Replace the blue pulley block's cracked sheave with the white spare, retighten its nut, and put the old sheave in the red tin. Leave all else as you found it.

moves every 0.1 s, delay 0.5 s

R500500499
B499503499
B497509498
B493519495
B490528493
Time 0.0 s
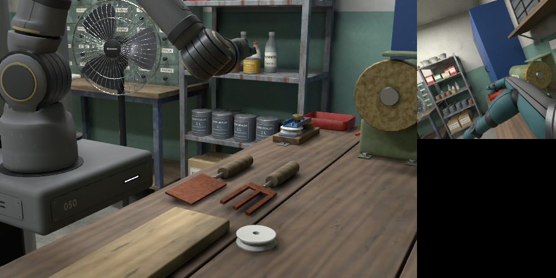C514 R511524500467527590590480539081t513490603i518589604m503590605e447468463

B487537491
B484545489
B482552486
B481557485
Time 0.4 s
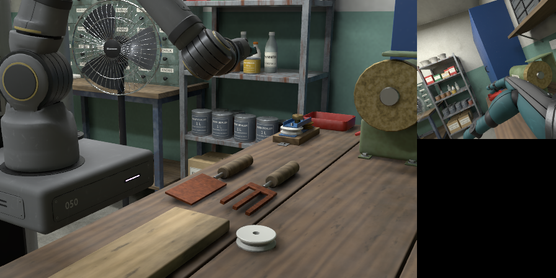C514 R512524502467527591590480538081t513490603i518589604m503590605e447468465

B479561484
B478564484
R500499500 B477566483
B477565483
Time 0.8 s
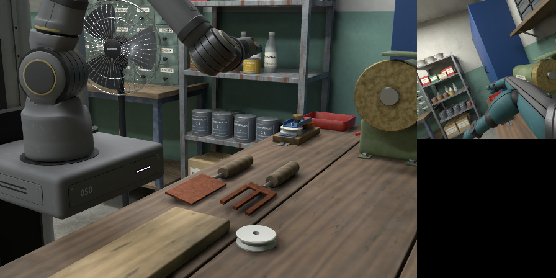C514 R517524517470527591591480536081t513490603i518589604m503590605e450468480

B478564484
B479561485
B481556486
B483550487
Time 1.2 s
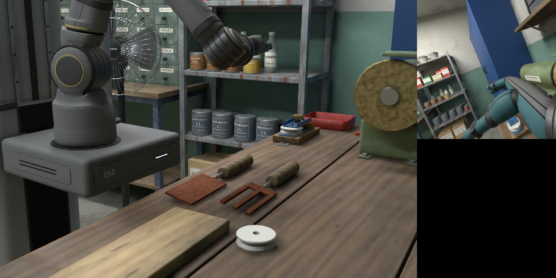C514 R525524540475527593593480531081t513490603i518589604m503590605e457468504

B485544488
B487536491
B490527493
B494518495
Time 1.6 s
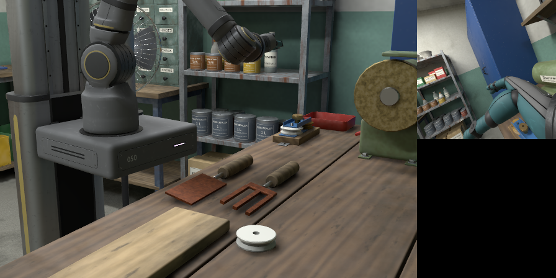C514 R534524563479527594594481527081t513490603i518589604m503590605e464468531

hold
hold
hold
hold
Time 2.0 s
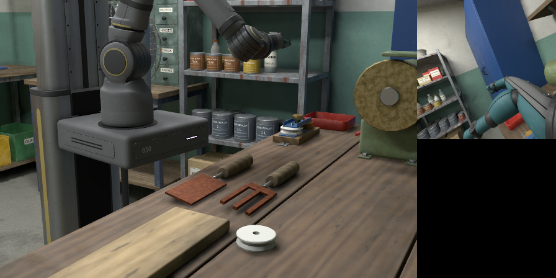C514 R541524577482527594595481524081t513490603i518589604m503590605e471468549

hold
hold
hold
hold
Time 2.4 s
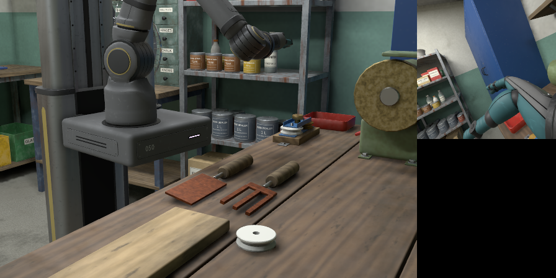C514 R542524579483527595595480523081t513490603i518589604m503590605e472468553

R502499494496503503500
R505499483489510507500
R508497468481520512500
R509495453475529513500
R508491445474534512500e452494521
R505489447478532508500e460498522
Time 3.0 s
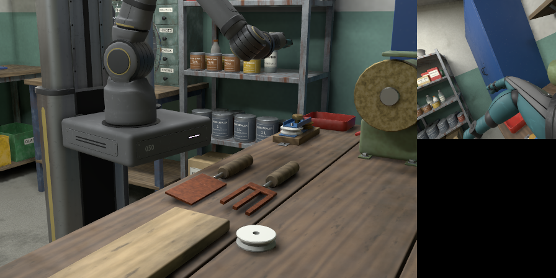C514 R542524579483527595595481523081t513490603i518589604m503590605e472468553

R503490461485523504500
hold
hold
hold
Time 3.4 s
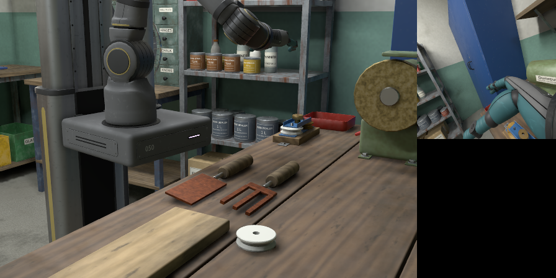C514 R545524570496544590600495507081t513490603i518589604m503590605e462466556

R500500499
hold
R500501499
R500505499e500505501
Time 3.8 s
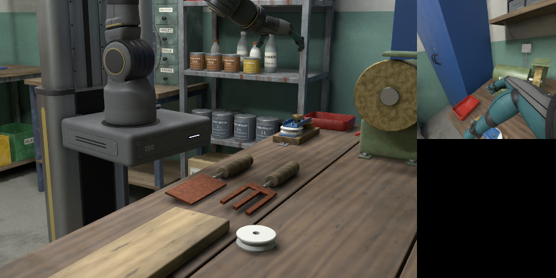C514 R547521555518561577597500477081t513490603i518589604m503590605e452465562

R500512499e500513501
R500521499e500521500
R500529499e501525499
R500532499e502526499
R500529499e501526500
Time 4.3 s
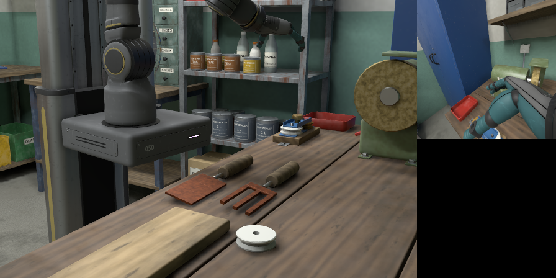C514 R548521555518562576597500477081t513490603i518589604m503590605e451465562

R500527499e500526500
R500526499e500526500
R500526499e500526500
R500525499e499526500
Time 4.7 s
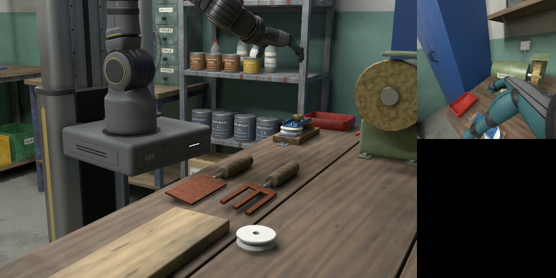C514 R548529555518562576597500477081t513490603i518589604m503590605e452471562

R500525499e499526500
R500521499e498526501
R500514499e497521502
hold
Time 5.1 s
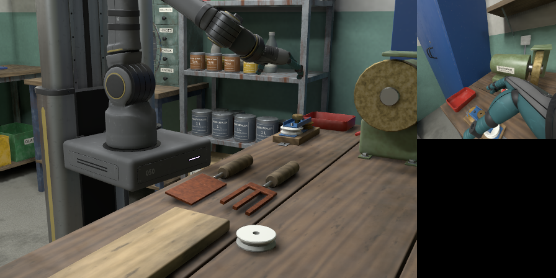C514 R548539555518562576597500477081t513490603i518589604m503590605e452480561

hold
hold
hold
R502502501496501502500t500505501i500495501m500494500
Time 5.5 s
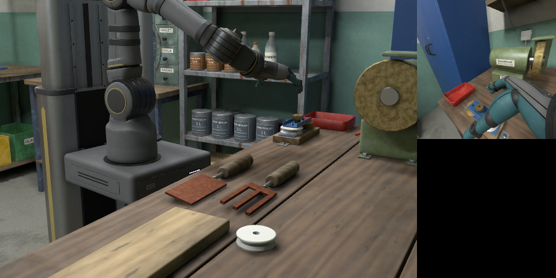C514 R548548555518562576597500477081t513490603i518589604m503590605e452490561

R505503503492502503500t500511501i500489501m500489500
R508505506486503505500t500511501i500487501m500488500
R511506507482504507500t500512500i500489500m500488500
R513507508480504507500t500511500i500489500m500488500
R514507509479504507500t500501500i500501500m500499500
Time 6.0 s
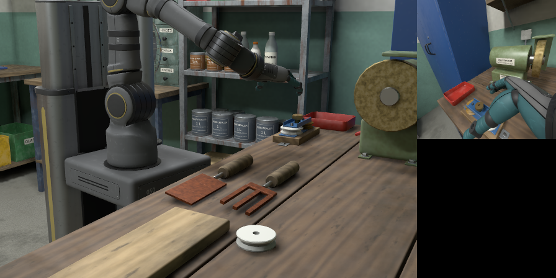C514 R548548555518562576597500477081t513490603i518589604m503589605e451493562

R513507510478504507500t500513499i500492499m500496499
R513507509477504507500t500502500i500498500m500497500
R513507509478504507500t500504500i500496500m500495500
R514508509478505507500t501513498i500491499m500495499
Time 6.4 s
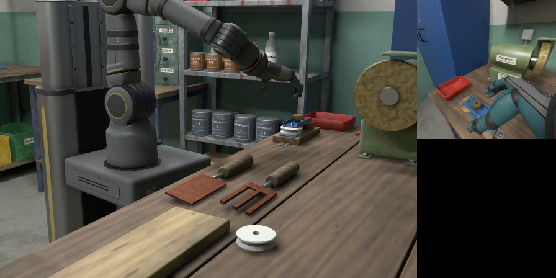C514 R550551557516575564596502473057t513504605i518573606m503574605e450493564

R514509510478505508500t502528493i500481496m500491498
R514510510478504508500t500498500i500501500m500500501
R513513508479504507500t499488502m500503501
R512516507481504505500m500504501
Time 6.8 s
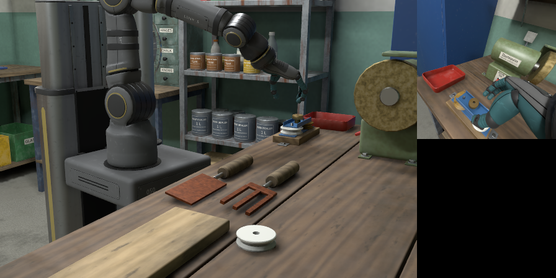C514 R555554560512590541595502468044t513512605i518568605m504569605e450493566

R509519505487503503500i500504500
R506519502492501501500
R502514500
R500508500499500500500
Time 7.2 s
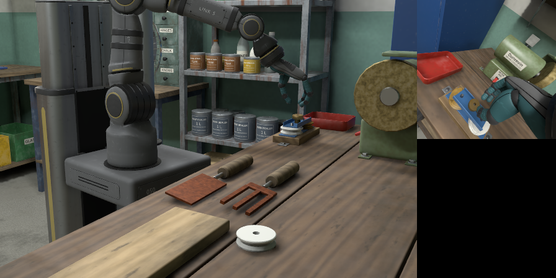C514 R559558563504599516593502463026t513524603i518560605m503564605e455493566

R500502499
hold
hold
hold
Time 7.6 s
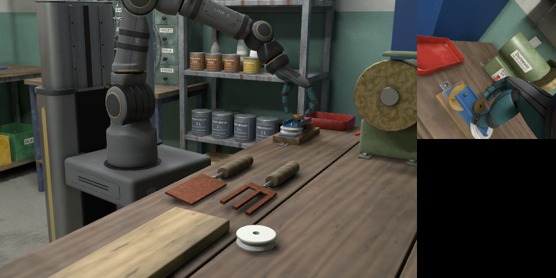C514 R562565564500600500592500460041t512513605i518566605m503567605e462493562

hold
R500500498
hold
R499500498
R499500498
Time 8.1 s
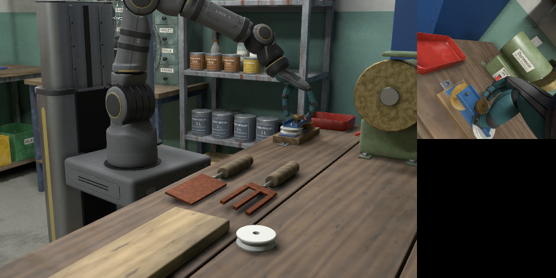C514 R562566564500600500592500460042t512513605i518566605m503567605e463493561

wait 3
Rt500507500i500495500m500495500
R500501500t500513500i500489500m500489500
Rt500513500i500488500m500488500
Rt500505500i500490500
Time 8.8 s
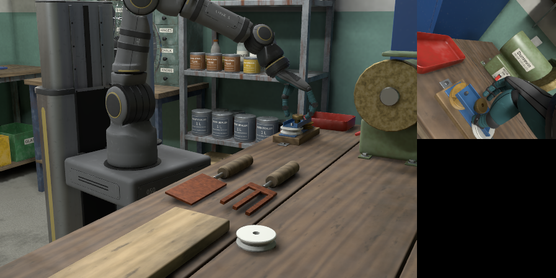C514 R562566564500600500592500460042t512513605i518566605m503567605e463493561

Rt500501499i500499500m500499500
Rt501510497i500494498m500498499
Rt502520493i499489496m500495497
Rt503525491i499484495m500492497
hold
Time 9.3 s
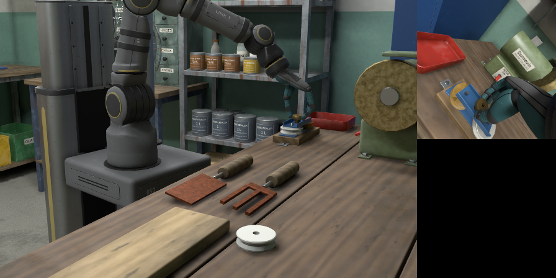C514 R562566564500600500592500460023t512522605i518558606m503557606e463493561

R500499499500498500500
R500500499500486501500m501492497
R499500499500473501500t503517495i499489497m501494498
R499500499500466500500t502516495
R499500499500465500500t501517495i499488496
R500500499500465499500t501519493i499486495m501493497
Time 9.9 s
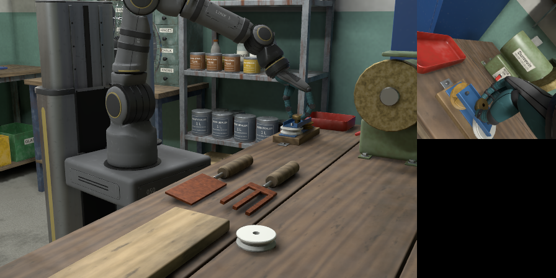C514 R562566564500600500592500460020t512524604i518557605m503556605e463493561

R500500499500463500500t501522492i499484494m501492497
R499500499500458500500t502523492i499483495
R499500498500452500500
R499500498501446500500t501523492
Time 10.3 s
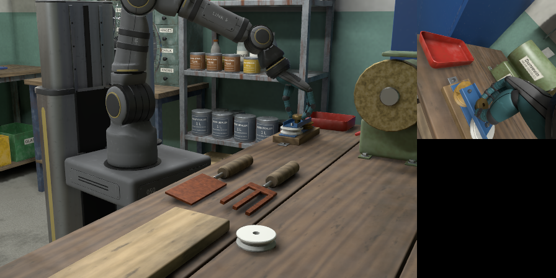C514 R562566564499600500599501484020t513524604i518557606m503556605e462493562

R499500498501440500500e533514455
R499500498501437500500
R499499498501436500500
R500500498500436500500
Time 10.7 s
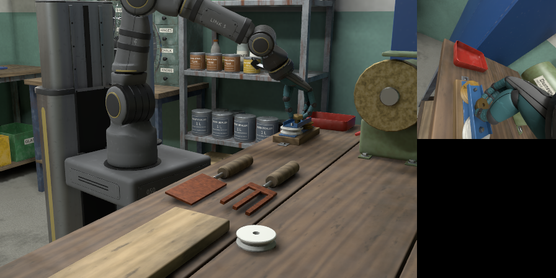C514 R562566564499600499596501528020t513524604i517557605m503556605e464493559

R500500498500437500500
R500500498500437500500
R500500498500440500500
R500500498500458500500
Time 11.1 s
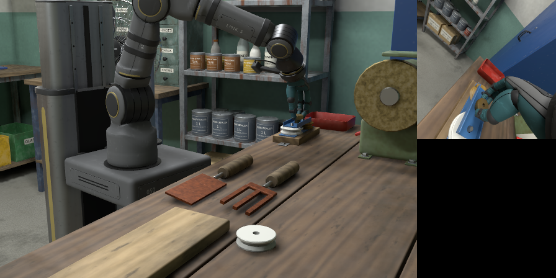C514 R562566564500600500557500582020t512524604i517557605m503556605e474497545

hold
hold
Rt502520493i500486495m500493498
Rt502522492i500485495
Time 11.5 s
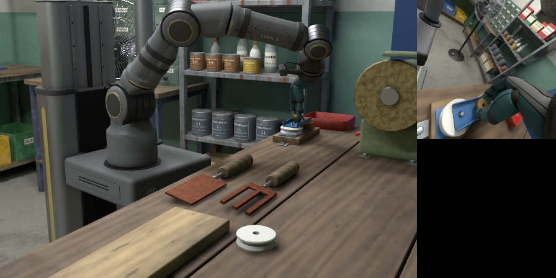C514 R562566563500600500483500599020t512524604i517556605m503556605e491510535

Rt501518494i500488496m500494498
R499499499t500506498i499496499m501498499
R499498499500503500500t500499500i499501500m501500500
R499498500500521500500t500499500i499501500m501501500
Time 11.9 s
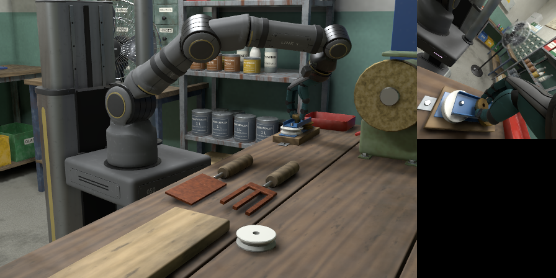C514 R562566563500600500449500586020t512524604i517557605m503556605e500517537

R499498500500542500500t500498500i500502500m500502500
R498498500500558500500t500498500i500502500m500502500
R498498501500564500500t501494500i500505500m500505500
R499499501500566500500t501495500i500503500m500505500
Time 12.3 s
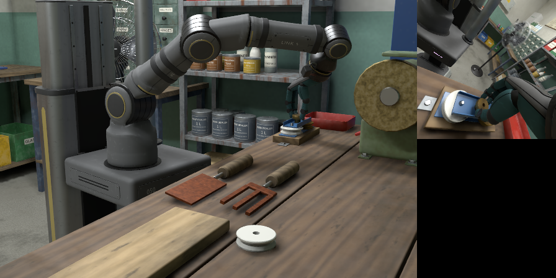C514 R562566563500600500449500586021t512523604i518557605m503557605e500517537

R500500500500566499500m500502500
R500500499500566499500
R500500499500565499500
R500499499500561499500
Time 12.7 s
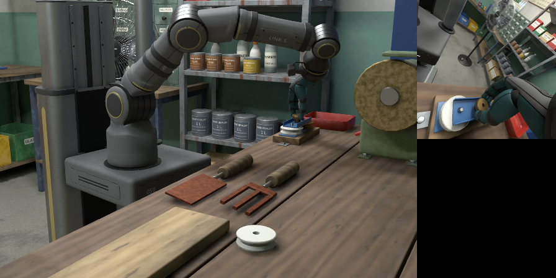C514 R562566563500600500486500599026t512521604i518560605m503559605e491509535

R500499500500555499500
R500499500500547499500
R501499501500541499500
R501499501500537499500
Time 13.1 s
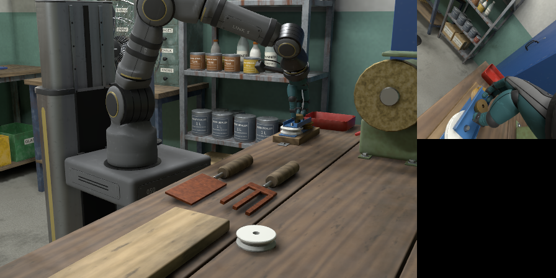C514 R562566564499600499560501580034t513516604i518563605m504563605e473497546

R501499500500536499500
R501499500500539499500
R501499500500544500500
R502498499500552499500
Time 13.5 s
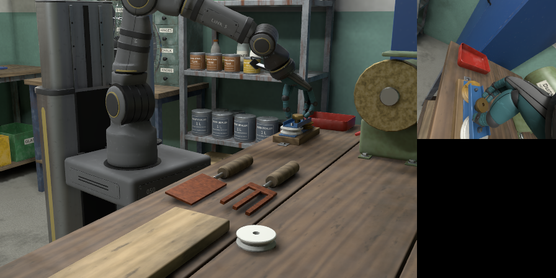C514 R561566564499600499597501523034t513516604i518563605m504562605e463493559

R502497498499560498500
R503497497499564498500
R502498497499566498500
R501500497499566500500
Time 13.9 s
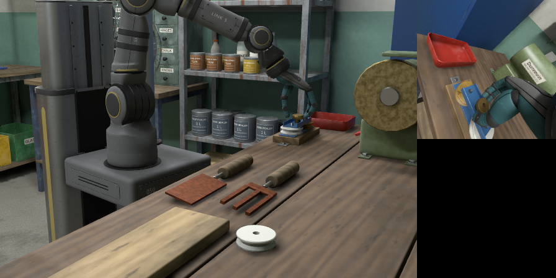C514 R561566564498600500596501473034t513516604i518563605m504562605e463493561

R500501498499567501500e560534499
R499502498499566501500
R498502498499563501500
R498502499500544501500
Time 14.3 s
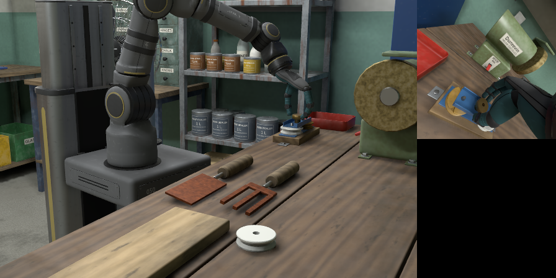C514 R562565564499600501564501423034t513516604i518563605m504562605e473495556

hold
R499500499500507501500
hold
hold
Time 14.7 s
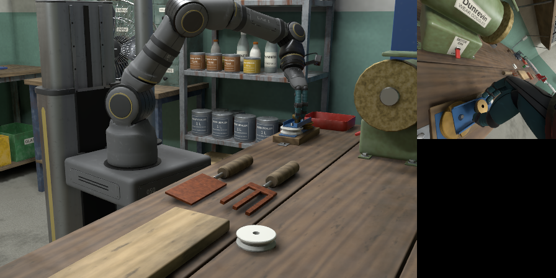C514 R563565564501600501490501401034t513516604i518563605m504562605e493505555

hold
R499500499t500504500i500497500m500497500
R499501499t500509500i500491500m500491500e498497504
Rt500503500i500498500m500499500e498497504
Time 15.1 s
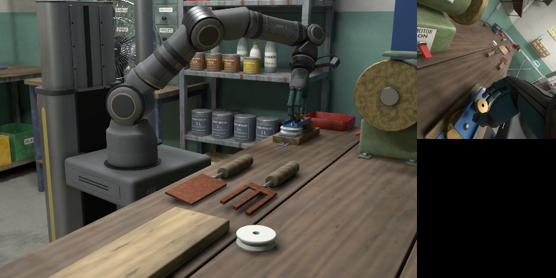C514 R562566564500600500453500412034t513516604i518563605m504562605e501512557

R500500499500496499500t501508499i500495499m500497499
R500500500500478499500t501513496i500492497m500496498
R500499500500457500500t501516495i499489497m500494498
R499499500500442500500t501514496
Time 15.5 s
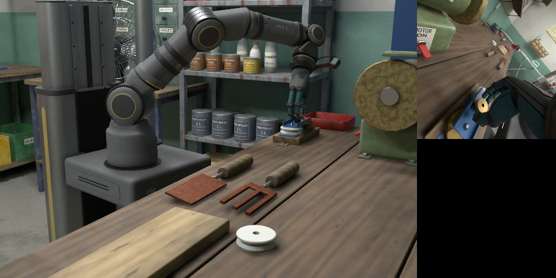C514 R562566564500600500453500412031t513518605i518561606m504561605e501512557

R499498500500436500500
R498498500500435500500
R498499500500435500500
R498499500500435500500t500514496
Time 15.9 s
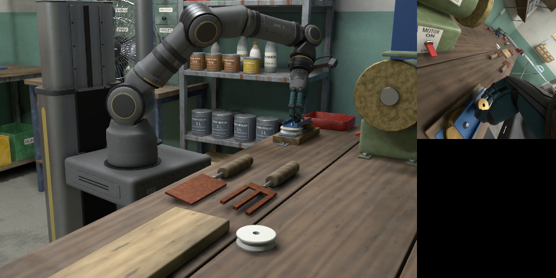C514 R563566564500600500466500406021t513523604i518557605m503557605e499510558

R498499500500436500500
R498499500500441500500
R498499500500448500500
R499499499501455499500t499512496i500488497m501494498
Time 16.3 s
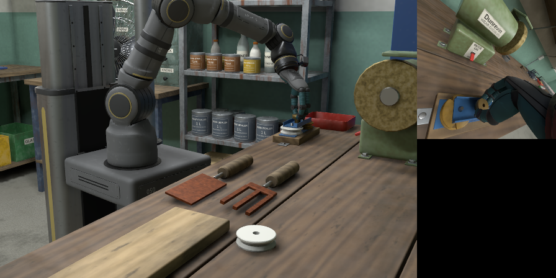C514 R562566564500600501540501408021t514523604i517556605m503557605e483499556

R500499499501461499500
R500499498501464499500
R500499499501464500500
R500499499501459500500
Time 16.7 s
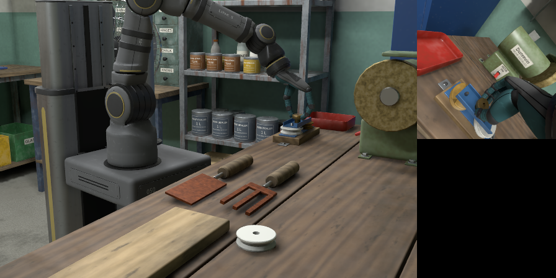C514 R562566564499600500592501460021t514525604i517558605m503558605e465493560

R500499499501453500500
R500499499502446500500
R500499499502440501500
R500499499502436501500
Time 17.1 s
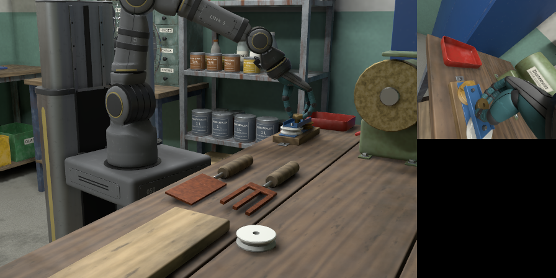C514 R561566564500600499600500507021t513524604i518557605m504558605e462493561

R500499498501434501500
R500499498501434500500t500514496i499491497
R500499498501434500500
R500499498501435500500
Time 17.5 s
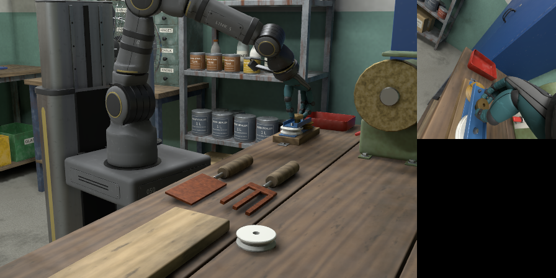C514 R561566564500600498580501560021t513524604i518556605m504557605e467494555

R500499498500439501500
R500499498500457501500
R500499499
hold
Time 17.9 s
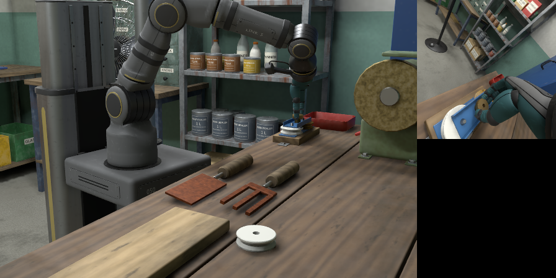C514 R561566564500600499513501599021t512523604i518556605m504557605e482501542

hold
hold
R500499499500500500500
Rt501511497i500493498m500496499
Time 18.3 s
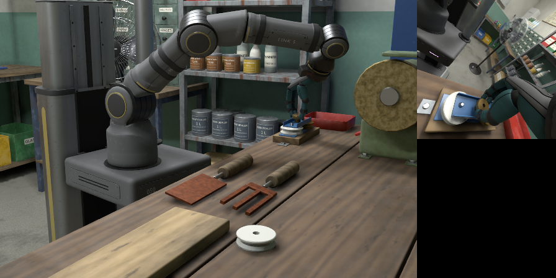C514 R562566563500600500451500587021t512523604i517556605m504557605e498514539

R500498499t500504499i500498499m500499499
R499497499500503500500t500499500i500501500m500501500
R499497500500521500500t500498500m500501500
R499497500500542500500t500498500i500501500m500502500
R499498500500558500500t500498500i500502500m500502500
R498499500500564500500t500497500i500504500m500503500
R499500500500566499500t500497500i500503500
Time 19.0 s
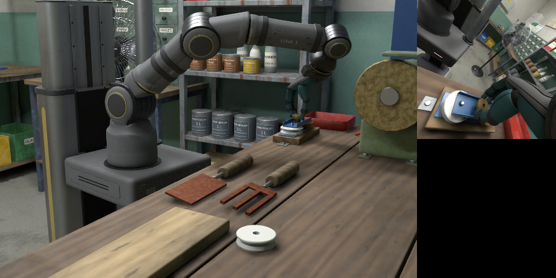C514 R562566563500600500448500586022t513523604i518557605m503557605e500516539

R499500500500566499500t500497500m500502500
R499500500500566499500i500501500
R499499499500565499500
R500499500500561499500
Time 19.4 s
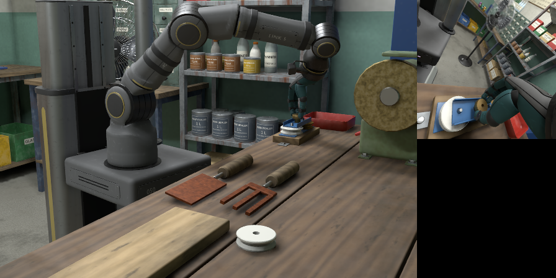C514 R562565563500600499485501599027t512520604i518559605m503559605e491508538

R500499500500555499500
R501499500500547499500
R501498500500540499500
R501498500500536499500
